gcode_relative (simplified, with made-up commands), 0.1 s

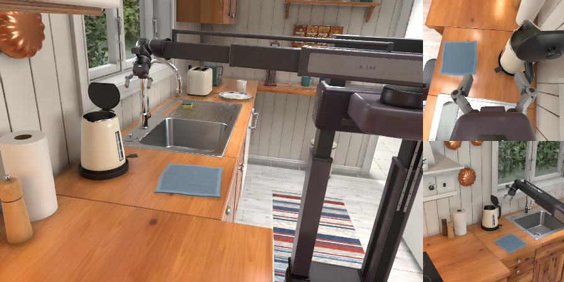R 35 -915 296, 72 11 -69, 15 -99 0, 70. Camera 1110 -437 540, -92 -16 -36, -19 98 5

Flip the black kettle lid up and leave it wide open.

G91 G1 X-0.1 Y1.8 Z0.1
